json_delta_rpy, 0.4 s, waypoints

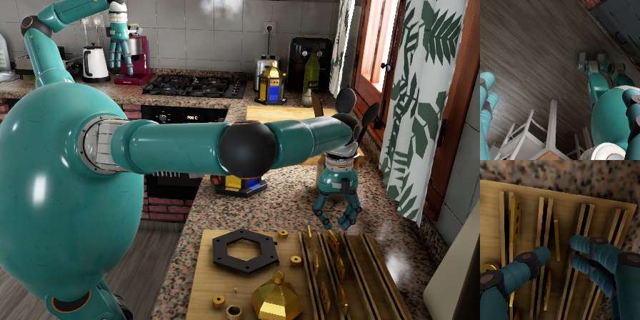R 447 -490 82, 7 -3 -100, 90 -43 8, 20, tips 0 -19 146, 12 18 147, -12 18 147. L 261 354 327, 0 0 -100, 0 -100 0, 126, tips 0 75 145, 12 -74 147, -12 -74 147. Base. Camera -215 -996 580, 54 74 -40, 81 -58 3

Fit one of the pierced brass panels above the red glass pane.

{"right": {"position": {"x": -1.3, "y": 1.0, "z": -32.1}, "grip": 0.02, "thumb": {"thumb_x": 0.0, "thumb_y": 10.2, "thumb_z": 0.0}, "index": {"index_x": 0.0, "index_y": -8.1, "index_z": 0.1}, "middle": {"middle_x": 0.0, "middle_y": -9.8, "middle_z": 0.1}}, "left": {"position": {"x": -0.1, "y": 0.0, "z": 0.0}}, "base": {"forward": 0.1, "left": 0.0, "turn_left": 0.0}}
